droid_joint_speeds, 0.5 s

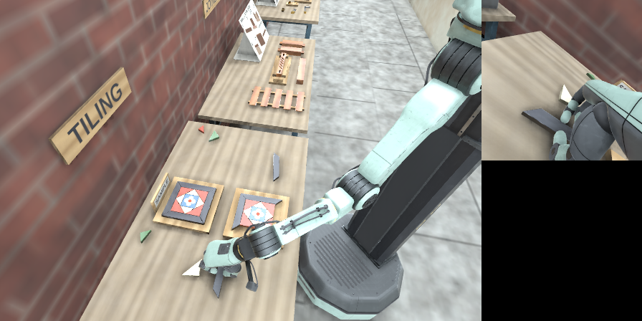R joints -2 28 72 -26 -73 46, 750 -53 7, 0 0 -100, 74 -67 1, 8, tips 22 36 129, 24 73 131, 8 53 78, -13 50 70. Torso joints 664. Base. Camera 860 267 894, -34 -59 -74, -87 50 0

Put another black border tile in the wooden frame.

[0.05, -0.27, 0.69, 0.06, -0.37, -0.22, 1.00, 0.000, 0.000, 0.000, 0.000, -0.002, -0.001, 0.000, 0.002, -0.002, 0.000, 0.003, -0.005, 0.000, 0.000, 0.000, 0.000]
